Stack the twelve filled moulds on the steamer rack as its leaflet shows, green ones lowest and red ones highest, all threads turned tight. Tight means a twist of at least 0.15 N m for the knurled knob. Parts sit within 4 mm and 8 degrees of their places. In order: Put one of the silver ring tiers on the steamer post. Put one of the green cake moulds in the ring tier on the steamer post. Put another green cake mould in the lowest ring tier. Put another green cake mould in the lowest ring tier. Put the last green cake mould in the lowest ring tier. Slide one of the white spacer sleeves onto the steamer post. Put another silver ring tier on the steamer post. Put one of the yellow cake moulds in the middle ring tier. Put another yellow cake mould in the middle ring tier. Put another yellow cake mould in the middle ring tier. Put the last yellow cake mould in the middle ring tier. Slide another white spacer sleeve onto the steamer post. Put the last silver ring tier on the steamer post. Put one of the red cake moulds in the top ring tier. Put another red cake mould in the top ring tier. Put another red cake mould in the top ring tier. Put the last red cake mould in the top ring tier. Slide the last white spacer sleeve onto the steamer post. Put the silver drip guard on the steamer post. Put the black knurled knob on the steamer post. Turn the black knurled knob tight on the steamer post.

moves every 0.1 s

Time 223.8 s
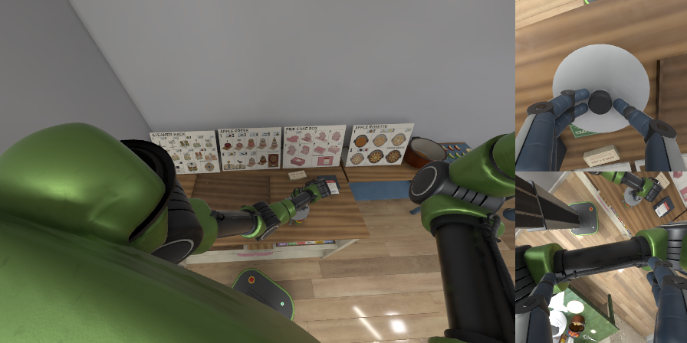C555 R574553252500600500555500583126t500425646i512574647m488574647e597578291 L555726352502600501405501531034t500526645i512475646m488474646e502643299 E533554

L498497498498426501500
L498497498498426501500
L498497498498426500500
L498498497498425500500
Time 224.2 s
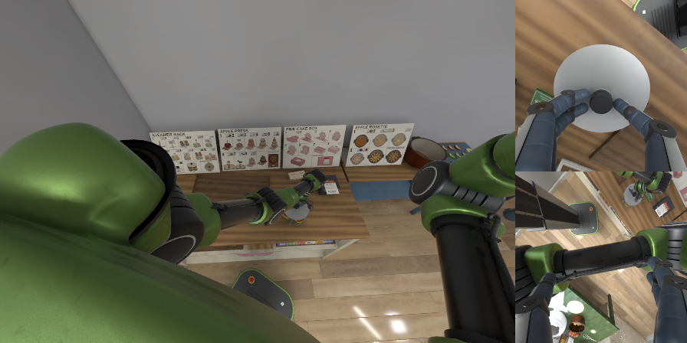C555 R574553252500600500555500583126t500425646i512574647m488574647e597578290 L554726352500600502418501443034t500526645i512475646m488474646e507635309 E533554

L499498498498425500500
L499498498498425499500
L500498498498426499500
L500498498499426499500
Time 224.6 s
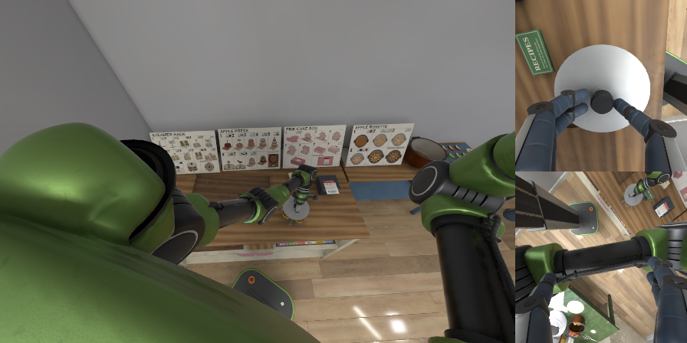C555 R574553252500600500555500583126t500425646i512574647m488574647e597578290 L555726351499600501487501401034t500526645i512475646m488474646e501638311 E533554

L500498498499425499500
L500499498499425498500
L500499498499425498500
L500499499500427498500
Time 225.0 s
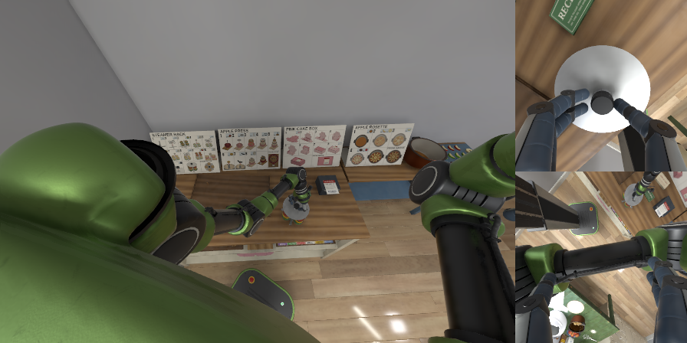C555 R574553252500600500555500583126t500425646i512574647m488574647e597578290 L555726351498600500557502418034t500526645i512475646m488474646e489648303 E533554

L501498499500435498500
L501498499500446498500t500496500i500503500m500504500
L501498499500465498500t500489500i500511500m500511500
L500499499501481498500t500495499i500503500m500503500
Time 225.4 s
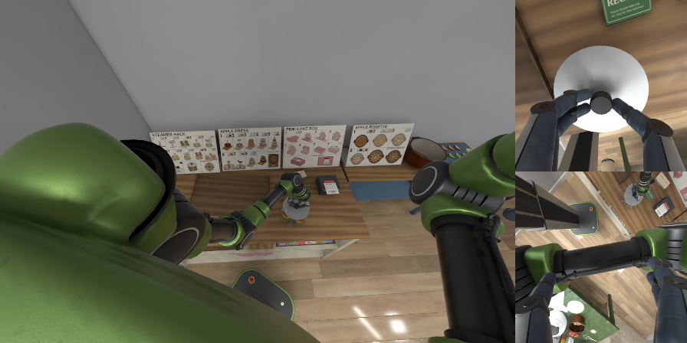C555 R574553252500600500555500583126t500425646i512574647m488574647e597578291 L555725352499600499596501470025t500522646i512480646m488480647e482653295 E533554

Lt500489496i500507498m500507498
Lt500483492i500511495m500510495
Lt500482492i500513495m500512495
L499498500500502500500t500480492i500515495m500514495
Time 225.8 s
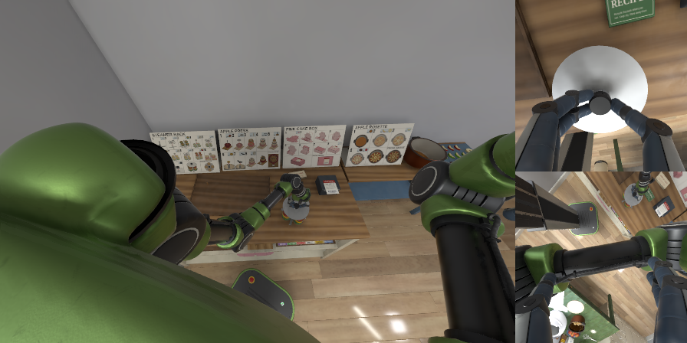C555 R574553252500600500555500583126t500425646i512574647m488574647e597578290 L555726351500600500597500474022t500520644i512481645m488481645e480654293 E533554

L499498500500514500500
L499498500500529500500
L498498499500547500500m500513496
L498498499500561500500
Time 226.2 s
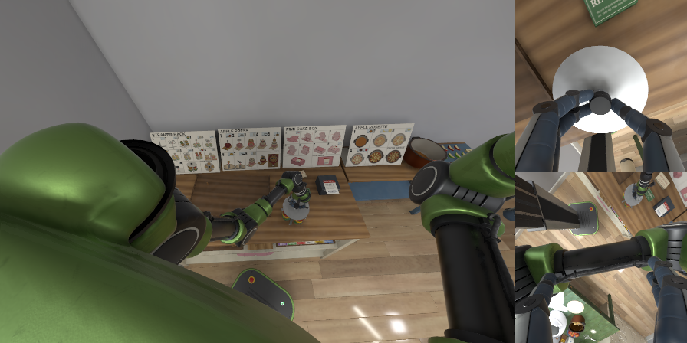C555 R574553252500600500555500583126t500425646i512574647m488574647e597578291 L555726351499600500583501444021t500520644i512481645m488482645e483652297 E533554

L498498499500570499500
L498498499499574499500
L498498499499575500500
L498498500499575500500
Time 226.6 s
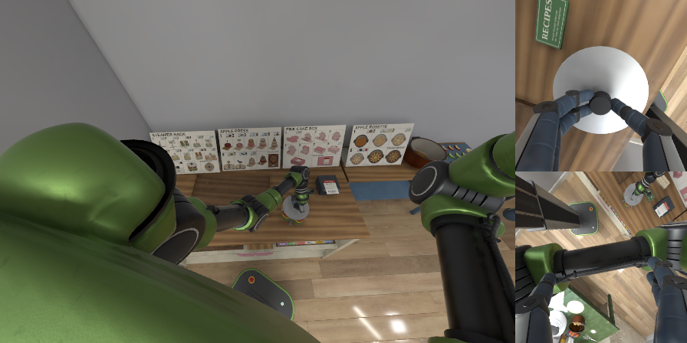C555 R574553252500600500555500583126t500425646i512574647m488574647e597578291 L555726351500600502516502401021t500520644i512482645m488482645e493645307 E533554

L498498500499575501500
L497498500499575501500
L497498500499575501500
L497498500499575501500
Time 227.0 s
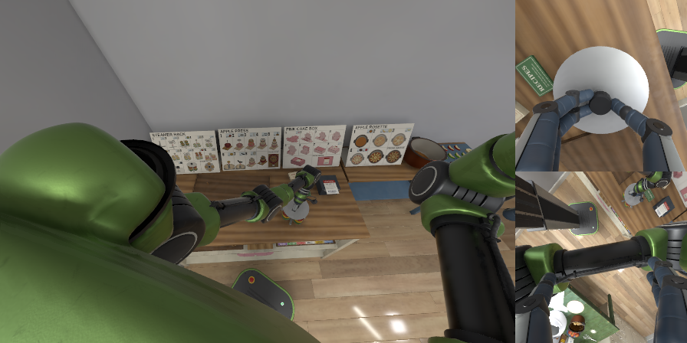C555 R574553252500600500555500583126t500425646i512574647m488574647e597578291 L555726352501600501438501421021t500520644i512481646m488482645e504636312 E533554

L498498500499575501500
L498498500500575501500
L498499500500575501500
L498499500501575501500
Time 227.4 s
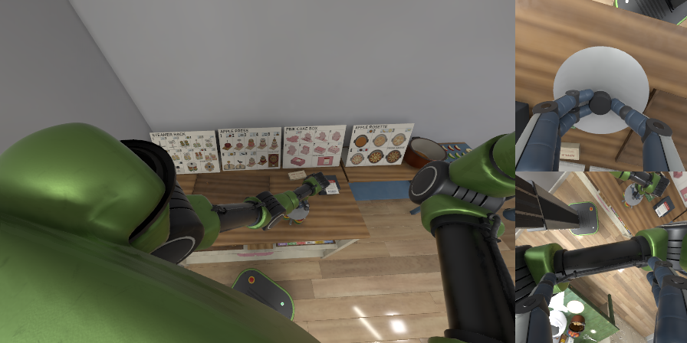C555 R574553252500600500555500583126t500425646i512574647m488574647e597578291 L555726352502600500400502492021t500520644i512481646m488482645e506638306 E533554

L498499500501575501500
L499499500501575501500
L499499500501575501500
L499499500502575501500
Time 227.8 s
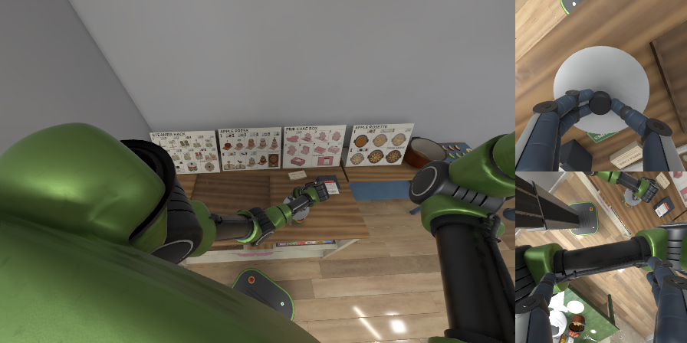C555 R574553252500600500555500583126t500425646i512574647m488574647e597578291 L555726352501600499427502569021t500520644i512481646m488482645e498647296 E533554

L499499500502575500500
L500499500502575500500
L500499500501574500500
L500499499501572499500
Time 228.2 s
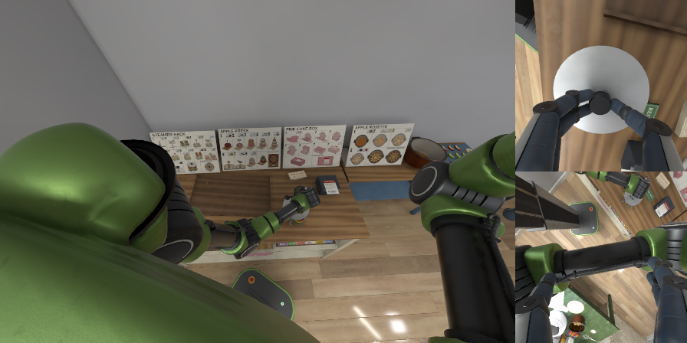C555 R574553252500600500555500583126t500425646i512574647m488574647e597578290 L555726352499600498502502600021t500520644i512481646m488482645e486653288 E533554

L500499499502565499500
L500498499502554498500
L500498500502535498500
hold
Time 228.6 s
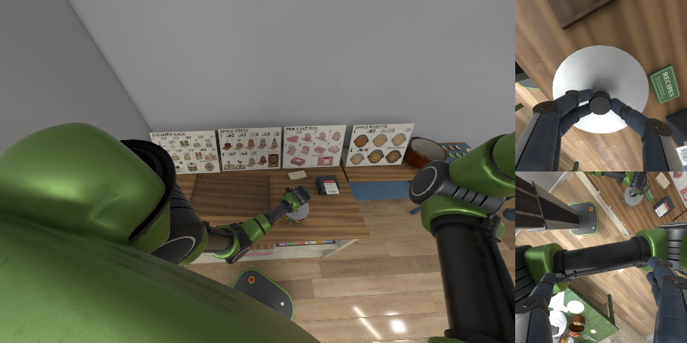C555 R574553252500600500555500583126t500425646i512574647m488574647e597578290 L555726352500600500555501583021t500520644i512481646m488482646e478656285 E533554

L500498500501507499500
hold
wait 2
Lt500491497i500508498m500507498
Lt500501500i500501500m500501500
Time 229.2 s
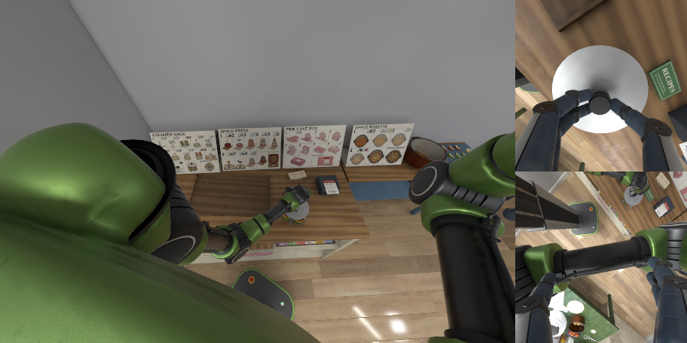C555 R574553252500600500555500583126t500425646i512574647m488574647e597578290 L555726352500600500558500582022t500520644i512481646m488481646e477656285 E533554

Lt500502500i500499500m500499500
L499499499t500503500i500498500m500498500
Lt500503500i500497500m500497500
hold
Lt500501500
Lm500498500
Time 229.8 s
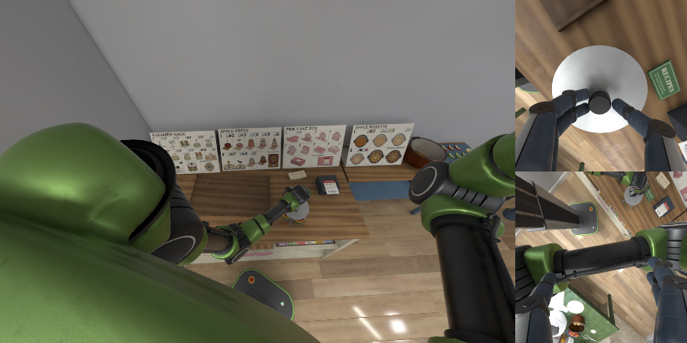C555 R574553252500600500555500583126t500425646i512574647m488574647e597578290 L555726352500600500558500582030t500524645i512476646m488477646e477656284 E533554

L499499499500493500500t500501500i500499500m500498500
L499499499499479500500t500502500i500498500m500498500
L499500499499462500500
L499500499500446500500
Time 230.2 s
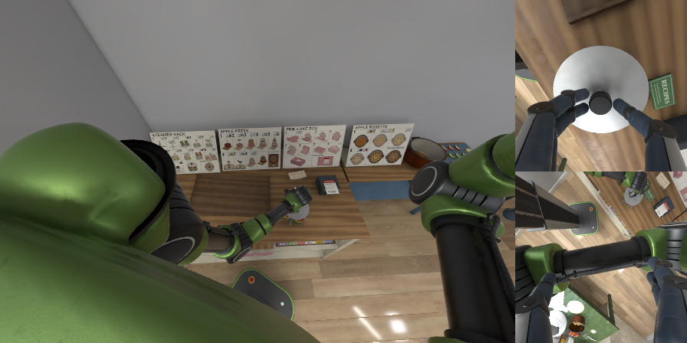C555 R574553252500600500555500583126t500425646i512574647m488574647e597578291 L555726352500600499535501594034t500526645i512475646m488475646e479656285 E533554

L499500499500435501500t500501501m500499500
L499499500501429501500
L499498500501426501500
L499498500501426501500
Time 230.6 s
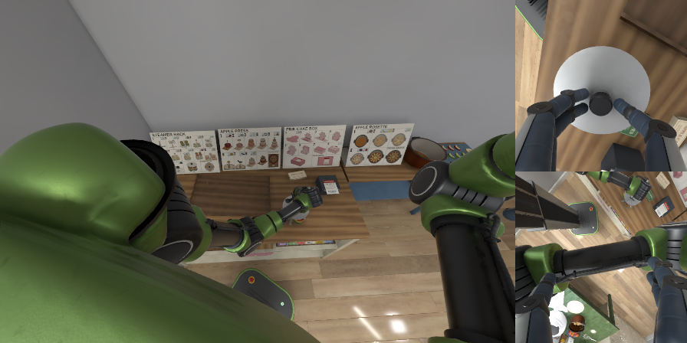C555 R574553252500600500555500583126t500425646i512574647m488574647e597578291 L555726352501600499469501595035t500527646i512475646m488475646e488652289 E533554

L499498500501425501500
L498498499500426501500
L498498499499426501500
L497498499499426501500
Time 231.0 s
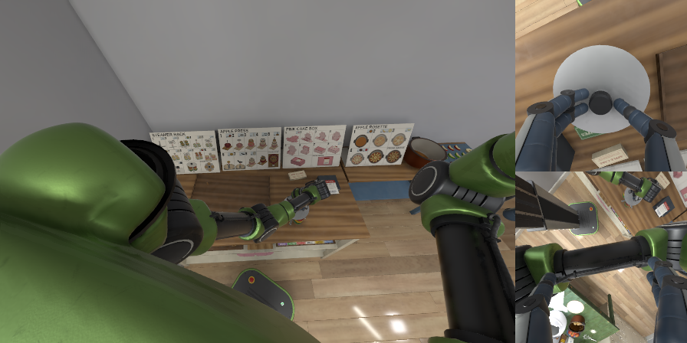C555 R574553252500600500555500583126t500425646i512574647m488574647e597578291 L555726352502600501405501531035t500527646i512475646m488474646e501645298 E533554

L498498498499426501500
L498498498498426501500
L498497498498426501500
L498497498498425501500
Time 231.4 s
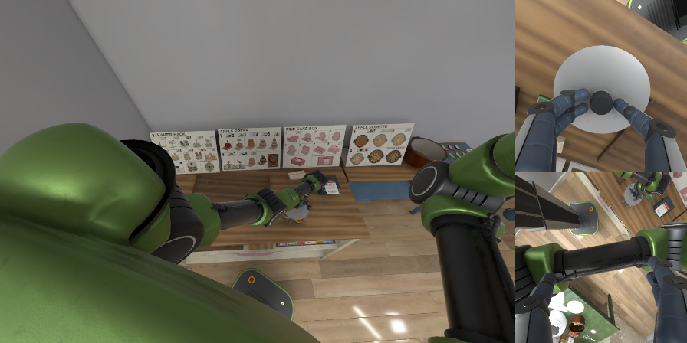C555 R574553252500600500555500583126t500425646i512574647m488574647e597578290 L554726352500600502413501451035t500527646i512475646m488474646e507636308 E533554

L498498498498425500500
L499498498498425500500
L499499498499426499500
L499498498499426499500
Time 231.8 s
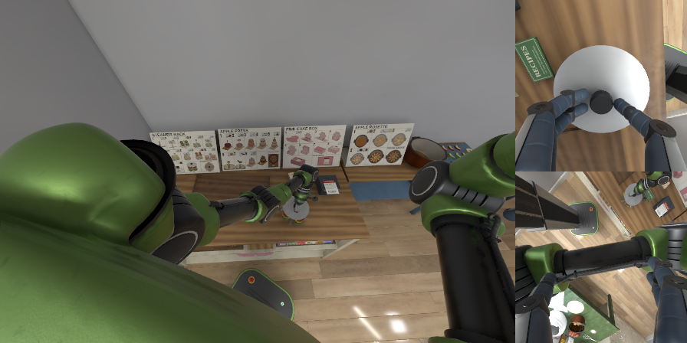C555 R574553252500600500555500583126t500425646i512574647m488574647e597578290 L555726351499600501477501403035t500527646i512475646m488474646e502637312 E533554

L499499498499426499500
L500498498499426498500
L500499498499425498500
L501499499500425498500
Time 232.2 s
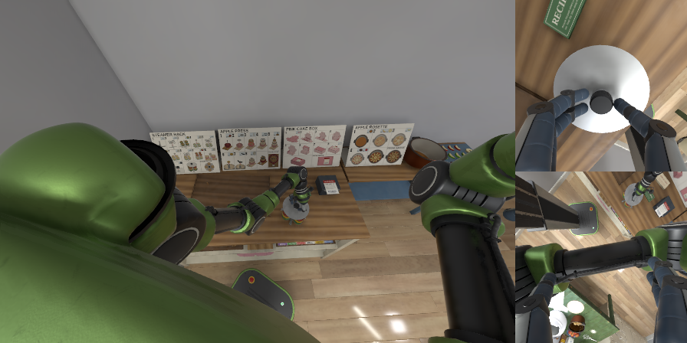C555 R574553252500600500555500583126t500425646i512574647m488574647e597578290 L555726351498600501547501412035t500527646i512475646m488474646e491646305 E533554

L500499499500430498500
L501498499500440498500
L501498499500455498500t500491500i500508500m500508500
Lt500497499i500501500m500501500
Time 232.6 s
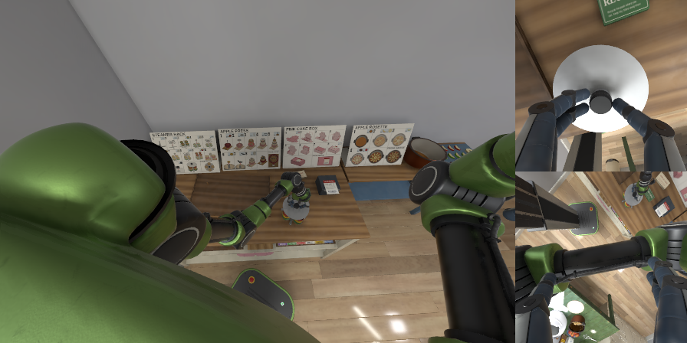C555 R574553252500600500555500583126t500425646i512574647m488574647e597578291 L555726351499600499595501468029t500523646i512478647m488478646e482653295 E533554

L500499499501488499500t500491497i500507498m500506498
Lt500485494i500510497m500510497
Lt500480492i500515495m500515495
hold
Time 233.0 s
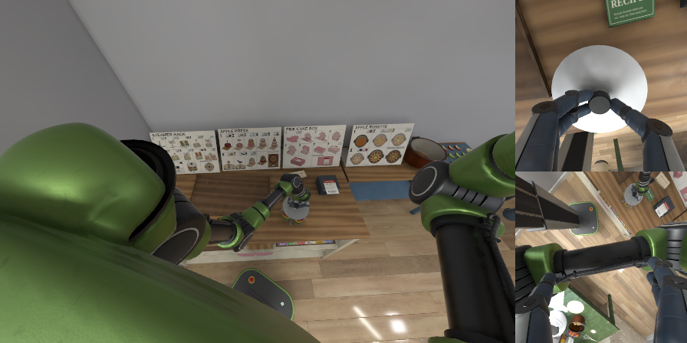C555 R574553252500600500555500583126t500425646i512574647m488574647e597578290 L555726351500600500597500474022t500520644i512481645m488480645e480654293 E533554

L498499499500508500500t500481492i500514495m500514495
L498499499500521500500i500513496
L498499499500538500500m500514496
L498499499500554500500
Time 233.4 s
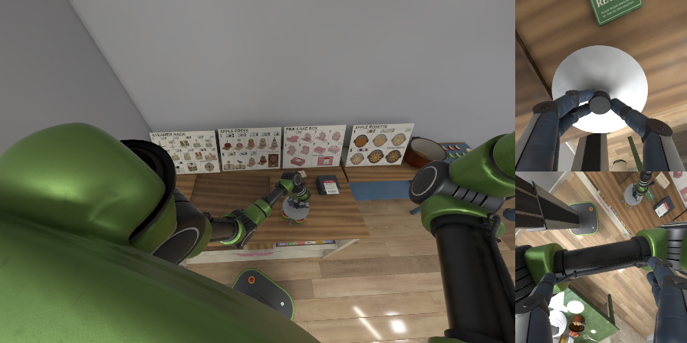C555 R574553252500600500555500583126t500425646i512574647m488574647e597578291 L555726351499600500587501450022t500520644i512482645m488481645e482652296 E533554

L498499499500566500500
L498499499499572500500
L498499499499574500500
L498499499499574500500
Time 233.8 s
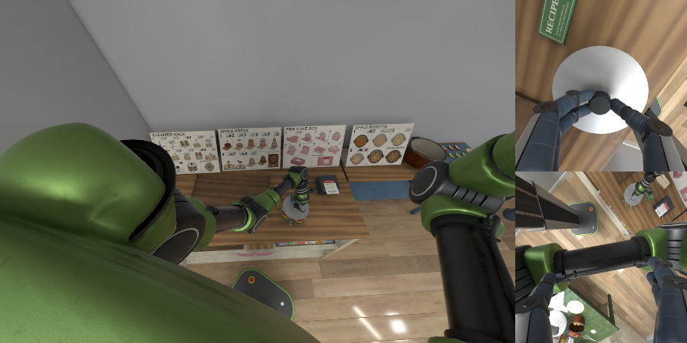C555 R574553252500600500555500583126t500425646i512574647m488574647e597578291 L555726351500600502526502404022t500520644i512482645m488481646e492645306 E533554

L497499499499575500500
L497499499499575500500
L497499500499575501500
L498499500499575501500
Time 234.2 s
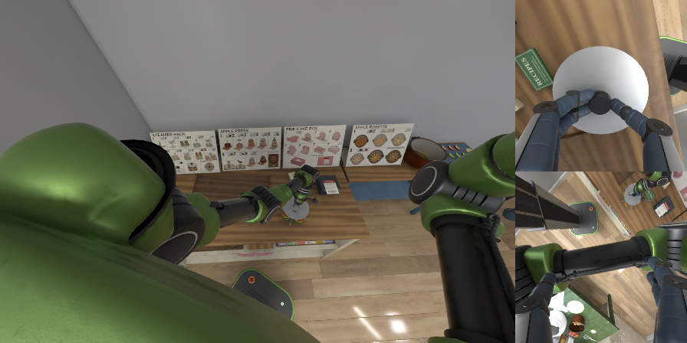C555 R574553252500600500555500583126t500425646i512574647m488574647e597578291 L555726352501600501447502415022t500520644i512482645m488481646e503637312 E533554

L498499500499575502500
L498499500500575501500
L498499500500575501500
L498499500501575501500
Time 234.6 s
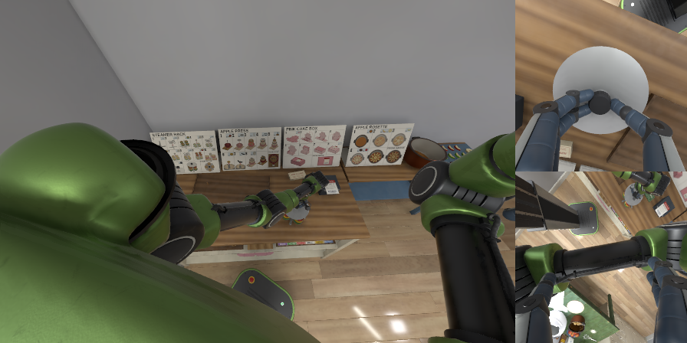C555 R574553252500600500555500583126t500425646i512574647m488574647e597578291 L554726352501600500402501482022t500520644i512482646m488481646e507637307 E533554

L499499500501575501500
L499500500501575501500
L499500500501575501500
L499500500501575501500
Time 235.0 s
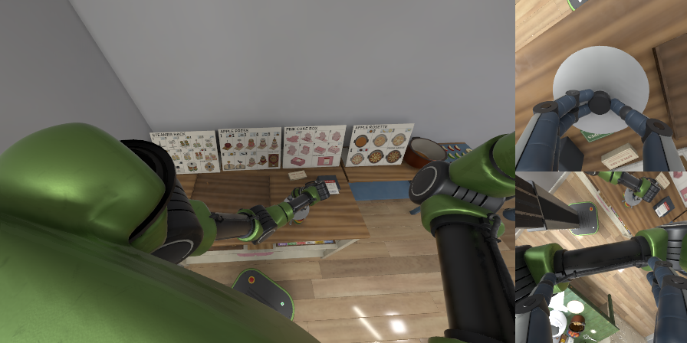C555 R574553252500600500555500583126t500425646i512574647m488574647e597578291 L555726352501600499420502560022t500520644i512482646m488481646e500646297 E533554

L500499500502575501500
L500500499502575500500
L500500499502575500500
L500500499501575499500
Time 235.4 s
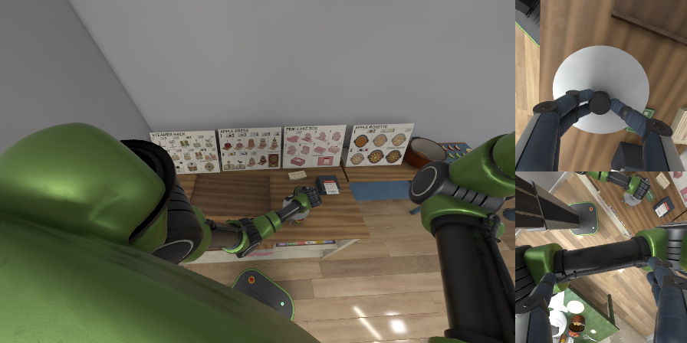C555 R574553252500600500555500583126t500425646i512574647m488574647e597578290 L555726352500600498491502600022t500520644i512482646m488481646e487653288 E533554

L500499499502570499500
L500499499502561499500
L500499499502545499500
L499499499502527499500
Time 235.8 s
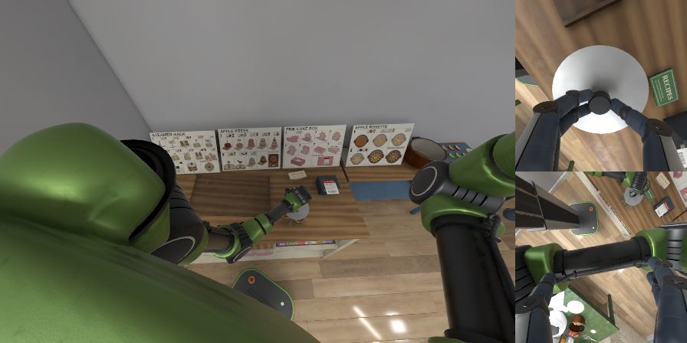C555 R574553252500600500555500583126t500425646i512574647m488574647e597578290 L555726352499600499552501585022t500520644i512482646m488481646e479656285 E533554

hold
L499499499
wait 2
Lt500486495i500510497m500511496
Lt500495499i500503499m500504499
Lt500501500i500499500m500499500
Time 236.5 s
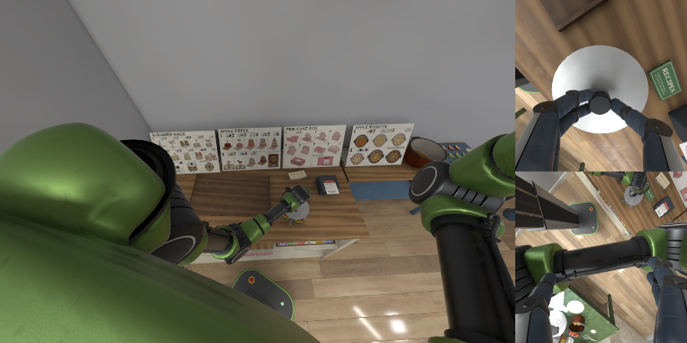C555 R574553252500600500555500583126t500425646i512574647m488574647e597578290 L555726352500600500558500581022t500520644i512482646m488480646e477656284 E533554

Lt500502500i500498500m500498500
Lt500503500i500497500m500497500
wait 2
Li500497500m500498500
L500499499500498500500t500501500
L499499499500486500500t500502501m500498501
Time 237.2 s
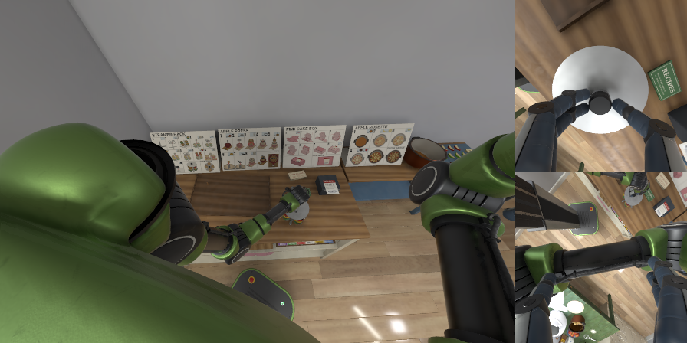C555 R574553252500600500555500583126t500425646i512574647m488574647e597578291 L555726352500600500557500582032t500525645i512476646m488476646e477656284 E533554

L499500499499471500500i500498501
L498500499499453500500
L499499499500440500500
L499499500501431500500
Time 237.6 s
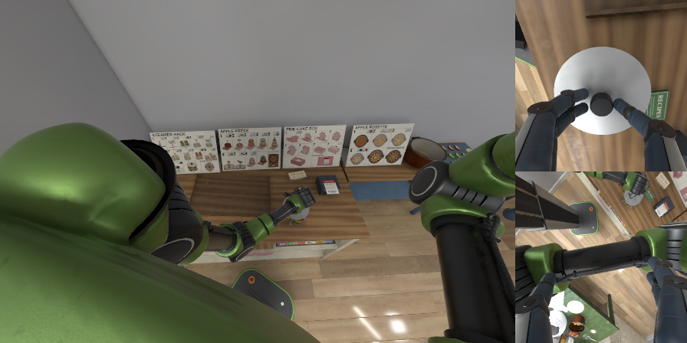C555 R574553252500600500555500583126t500425646i512574647m488574647e597578291 L555726352500600498509502600035t500526646i512474647m488475647e481655286 E533554

L499498500501427500500
L499498501501426501500
L499498500501426501500
L499498500500426502500
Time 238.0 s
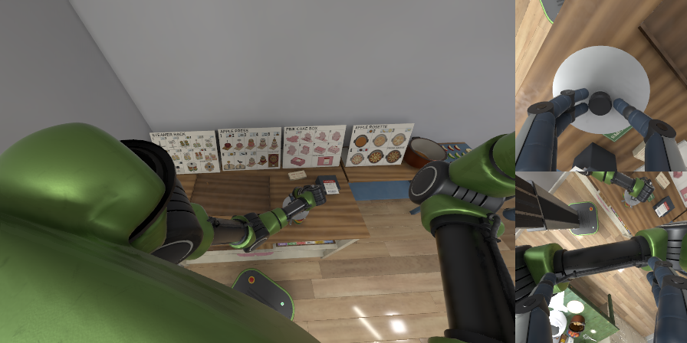C555 R574553252500600500555500583126t500425646i512574647m488574647e597578291 L554726352502600500433501574035t500526646i512474647m488475647e493650292 E533554

L498498499500426502500
L498498499499426501500
L498498498499426501500
L498498497499426501500
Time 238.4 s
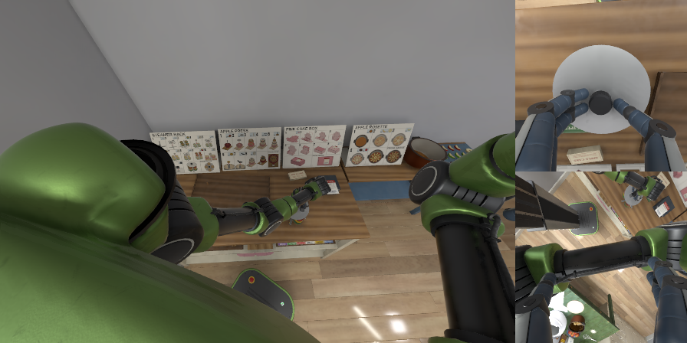C555 R574553252500600500555500583126t500425646i512574647m488574647e597578290 L554726352501600501401501511035t500526646i512474647m488475647e504641302 E533554

L498498497498426501500
L498498498498426500500
L498497498498425500500
L499497498498425500500
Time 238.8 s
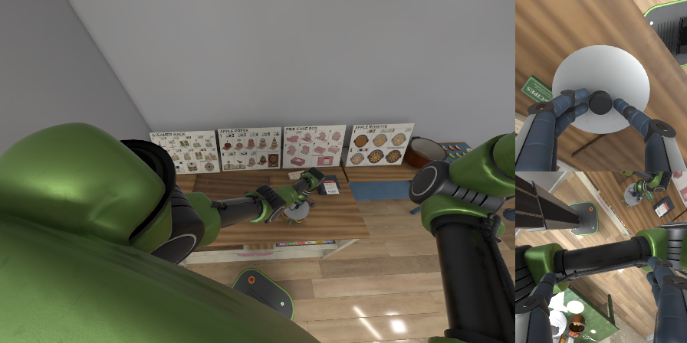C555 R574553252500600500555500583126t500425646i512574647m488574647e597578290 L554726351499600502432501427035t500526646i512474647m488475647e507635311 E533554

L499498498498425499500
L500499498499426499500
L500499498499426499500
L500498498499426499500
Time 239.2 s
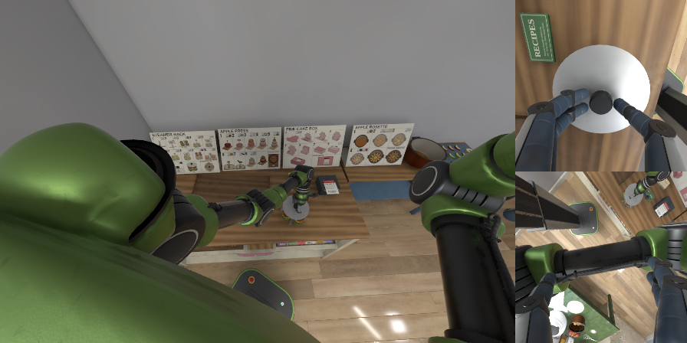C555 R574553252500600500555500583126t500425646i512574647m488574647e597578290 L555726351498600501508501400035t500526646i512474647m488475647e498640310 E533554

L500498498499425498500
L500498498499425498500
L500499499500427498500
L500499499500435498500
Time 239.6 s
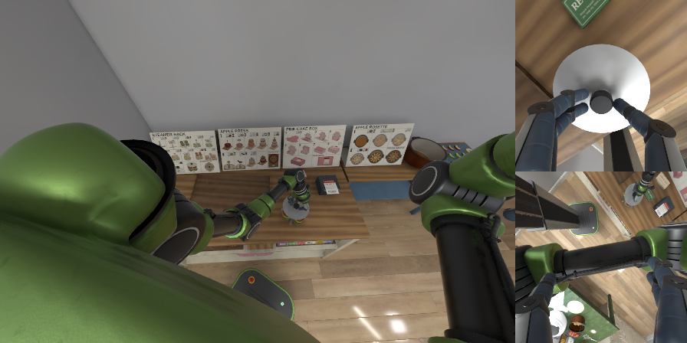C555 R574553252500600500555500583126t500425646i512574647m488574647e597578290 L555726351498600500578502438035t500526646i512474647m488475647e487649301 E533554

L501498499500446498500t500495500i500505500m500505500
L501498499500465498500t500491500i500509500m500508500
Lt500493498i500506499m500506499
L500499500501493499500t500486494i500510496m500511496
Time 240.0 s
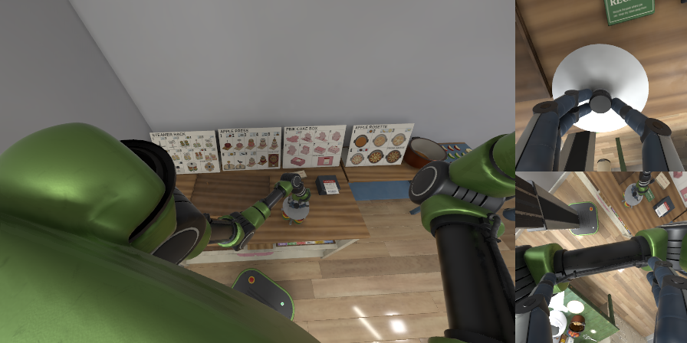C555 R574553252500600500555500583126t500425646i512574647m488574647e597578291 L555726351499600499596500472024t500521645i512479647m488481646e481653294 E533554

Lt500479490i500516493m500515494
Lt500478490i500518493m500515494
L499498500500502499500t500478490i500518493m500516494
L499498500500514500500
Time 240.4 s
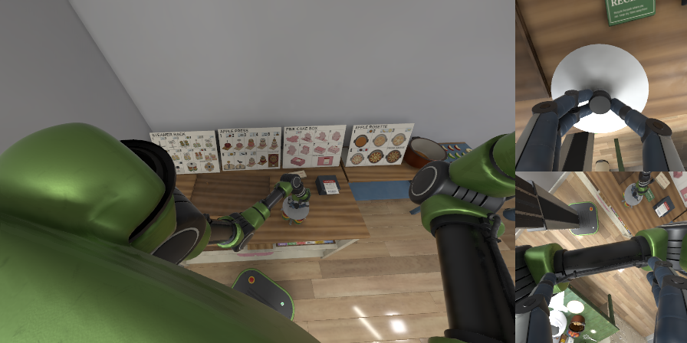C555 R574553252500600500555500583126t500425646i512574647m488574647e597578290 L555726351500600499596500472021t500519644i512480646m488483645e480654293 E533554

L499498500500529500500
L498498499501547500500
L498498499500561499500
L498498499500569499500
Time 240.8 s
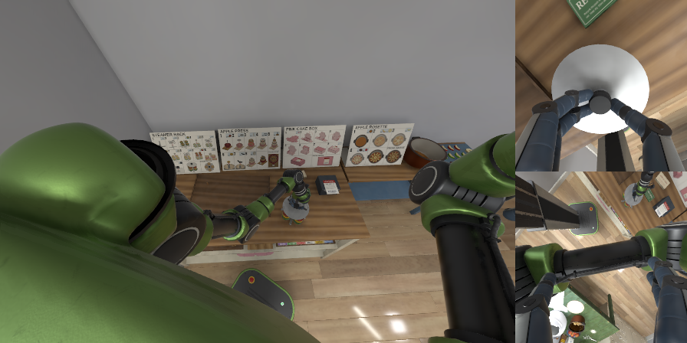C555 R574553252500600500555500583126t500425646i512574647m488574647e597578291 L555726351499600501577501436021t500519644i512481646m488483645e485650299 E533554

L498498499499573500500
L498498499499574500500
L498498499499575500500
L498498499499575500500
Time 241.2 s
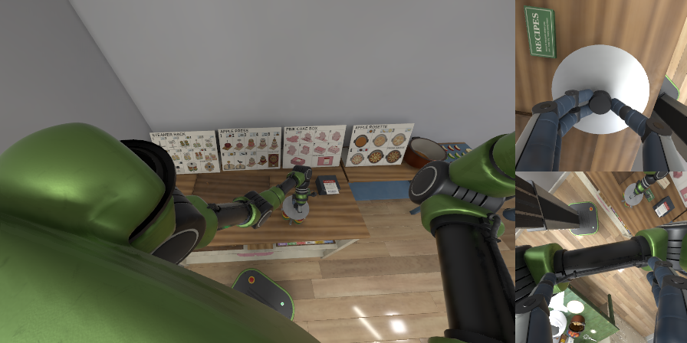C555 R574553252500600500555500583126t500425646i512574647m488574647e597578291 L554726351500600502496502400020t500519644i512481646m488483645e496642309 E533554

L498498499499575501500
L498499499499575501500
L498499499499575501500
L498500499499575501500
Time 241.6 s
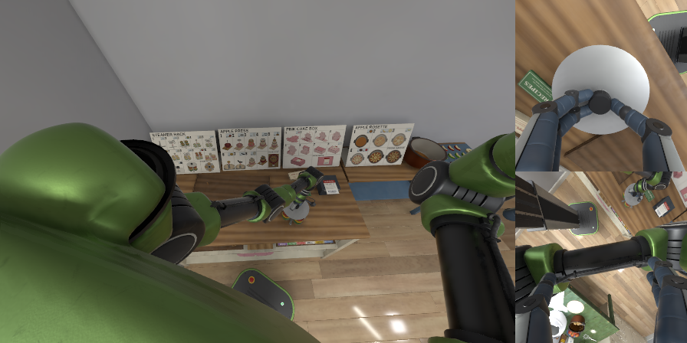C555 R574553252500600500555500583126t500425646i512574647m488574647e597578291 L554726352501600501423501436020t500519644i512480646m488483645e506635311 E533554

L498501499500575501500
L498501499501575501500
L498501499501575501500
L499502499501575502500
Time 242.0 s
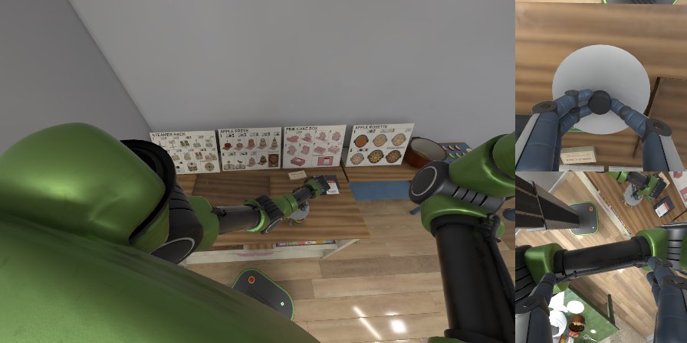C555 R574553252500600500555500583126t500425646i512574647m488574647e597578291 L555727352502600500401502513020t500519644i512480646m488483645e505640304 E533554

L499502499501575502500
L499502499501575501500
L498502498501575501500
L498502498501575501500
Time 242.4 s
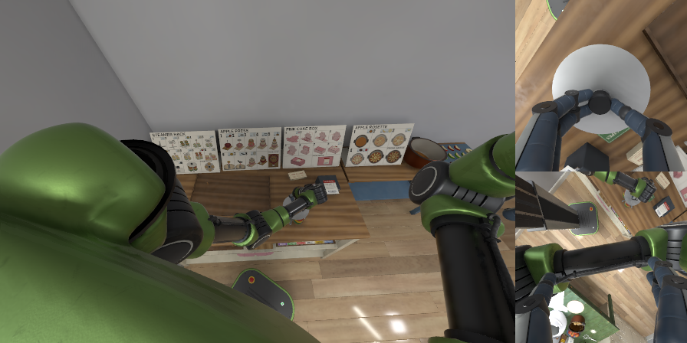C555 R574553252500600500555500583126t500425646i512574647m488574647e597578291 L555727352501600499443502582020t500519644i512480646m488483645e495649294 E533554

L498502498502575500500
L498502498502575500500
L498501498502574499500
L498501498502566499500
